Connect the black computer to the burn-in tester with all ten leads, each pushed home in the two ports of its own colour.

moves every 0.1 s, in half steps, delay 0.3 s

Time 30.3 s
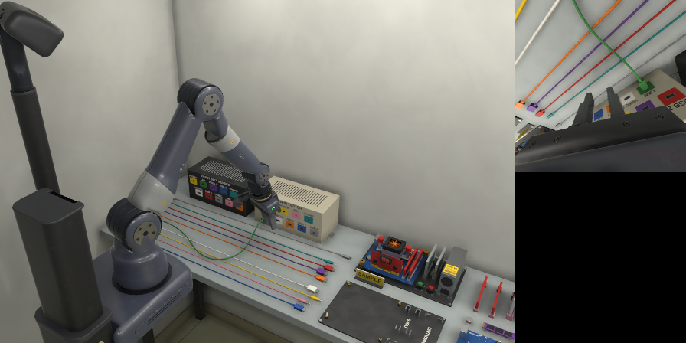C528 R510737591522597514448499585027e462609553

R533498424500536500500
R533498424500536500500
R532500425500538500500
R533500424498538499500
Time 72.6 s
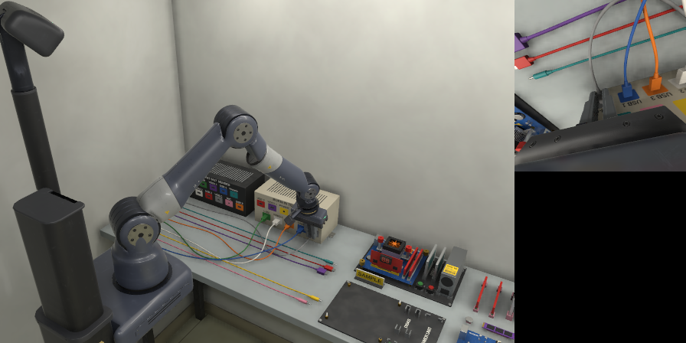C528 R543746590514596522416500554011e484627550

hold
R497490498
R494476494
R482464495500494500500
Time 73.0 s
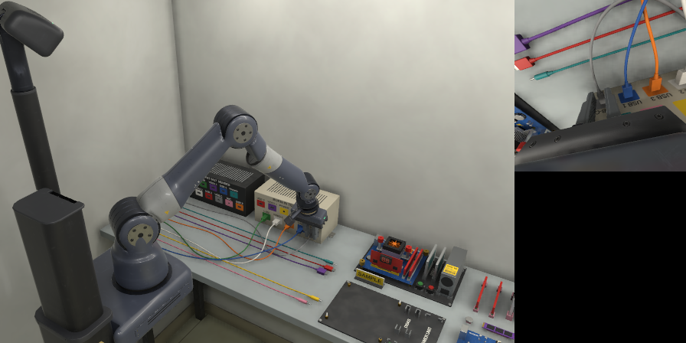C528 R543746590514597522416500554019e484627550

R462458499500484500500
R441466509500476500500
R420482524500474500500
R408496535500474500495
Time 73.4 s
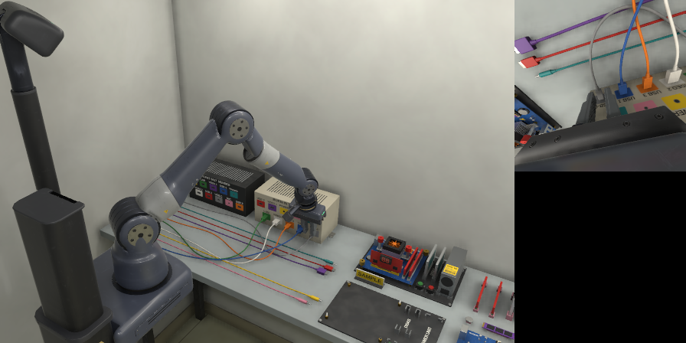C528 R539739589513597523413500550019e480621548

R407498537500476500500
R407498537500476500500
R405500536500474500500
R405500536499474502500
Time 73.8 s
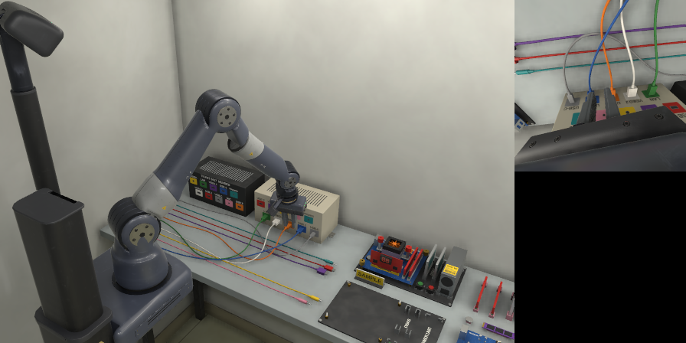C528 R520737596509597525405500532014e471615551

R407498537499474502500
R405498536500474500500
R405500536502474501500
R405500536502474501500
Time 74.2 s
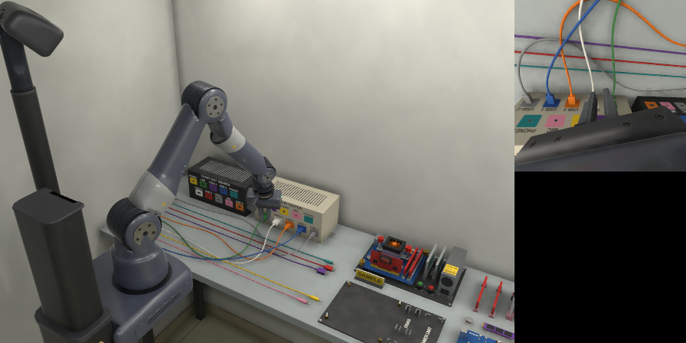C528 R502737603504597525401500515014e464612555

R405500536500474500500
R407498537500474500500
R407498537501476503500
R407498537501476503500
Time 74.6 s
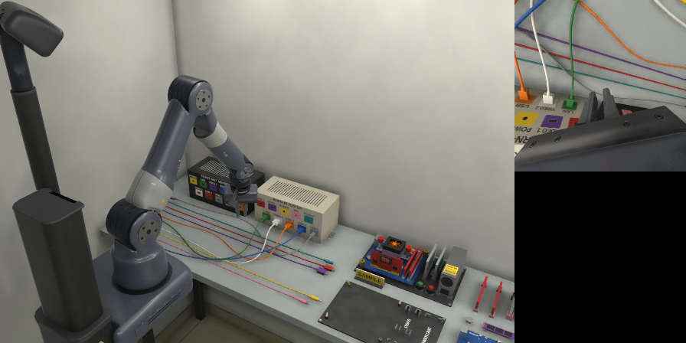C528 R481737611499597526400501495014e455609559

R406498534500474500500
R405498536500474500500
R407500537502474501500
R407500537502474501500
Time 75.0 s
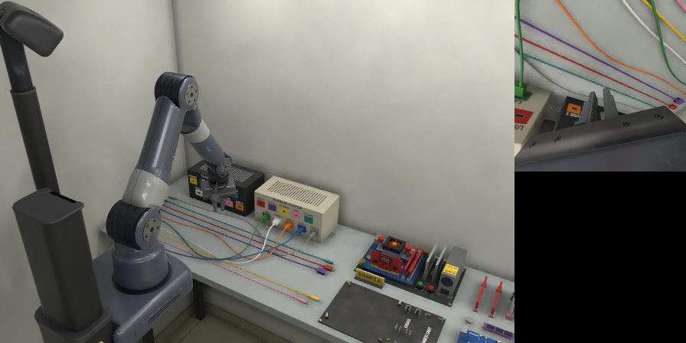C528 R460737619494597525403500476014e445608565

R406498534500474500500
R408498535499474502500
R407498537501474503500
R407498537502474501500
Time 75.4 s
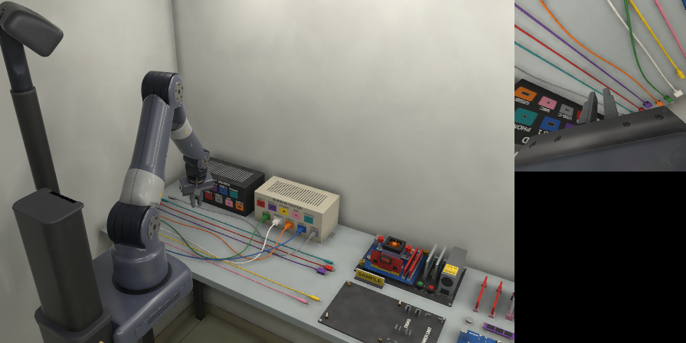C528 R437737628489597523411501455014e432608571

R406498534500474500500
R408498535500476500500
R409500536502476501500
R417506532501474503500
